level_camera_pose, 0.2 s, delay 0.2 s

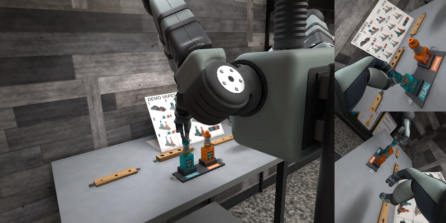R 298 293 948, 0 100 1, -96 0 -29, 28, tips 13 19 104, 20 60 105, 5 60 105, -9 34 55. L 52 299 772, 3 100 3, 19 3 -98, 8, tips 12 -30 104, 20 -50 105, 5 -50 104, -8 -36 47. Base. Camera 451, -2 24 97, 100 7 0
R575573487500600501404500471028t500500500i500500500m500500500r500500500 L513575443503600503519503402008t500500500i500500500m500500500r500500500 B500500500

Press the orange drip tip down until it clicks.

L513575443504600503519503402010t500501500i500499500m500499500
